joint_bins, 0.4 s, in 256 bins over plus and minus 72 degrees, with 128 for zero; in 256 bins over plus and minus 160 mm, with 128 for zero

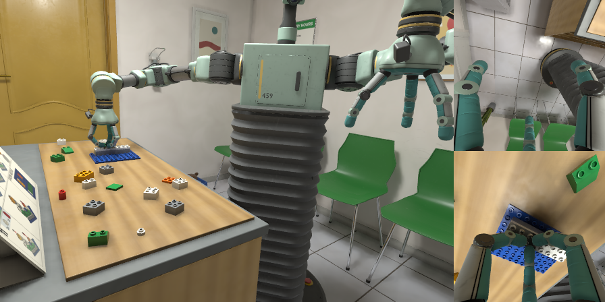R joints 99 121 -108 104 -127 97 -3, 139 -647 46, 0 0 -100, -74 67 0, 11, tips 0 -13 133, 12 7 134, -12 7 134. L joints 104 44 -87 102 -121 124 -74, 482 225 249, 0 0 -100, 0 -100 0, 142, tips 0 82 147, 71 -41 147, -71 -41 147. Torso joints 339. Base. Camera 1025 23 298, -95 -20 -23, -22 97 6

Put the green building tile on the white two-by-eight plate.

127 128 130 128 129 129 127 19 128 129 127 124 126 125 131 127 125 128 128 128 128 128 128 128 255 128 128 128 128 128 128 128 128 128 128 128 128 128
